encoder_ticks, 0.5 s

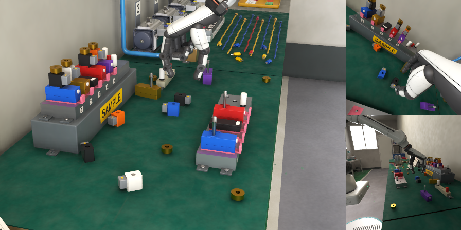R joints 4 6 113 -3 28 -12, 644 -11 101, -1 1 -100, 100 -3 -1, 34, tips 21 28 176, 22 105 178, 9 62 106, -14 57 94, -30 56 84. Torso joints 396. Base. Camera 350 1157 517, 24 -88 -41, -96 -27 2
2092,2120,3338,2012,2365,1913,34,21,28,176,22,105,178,9,62,106,-14,57,94,-30,56,84,396,0,0,2048

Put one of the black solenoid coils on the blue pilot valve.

2094,2158,3368,2042,2279,1924,34,21,27,177,22,105,178,8,62,106,-14,57,94,-30,56,84,396,0,0,2048
